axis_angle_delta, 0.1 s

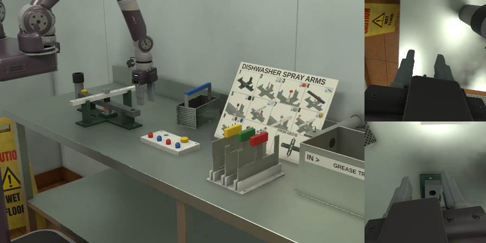R 424 -313 905, 0 1 -100, -99 -17 0, 52. L 386 327 939, 0 0 -100, 0 -100 0, 38. Base. Camera -827 -1891 1494, 64 70 -32, 73 -68 -2

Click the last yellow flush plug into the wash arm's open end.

right position: -0.2 -5.3 -1.1; rotation: -0.53 -0.05 0.85 1.4
left position: 0.0 0.0 0.0
base: 0.0 0.0 0.0
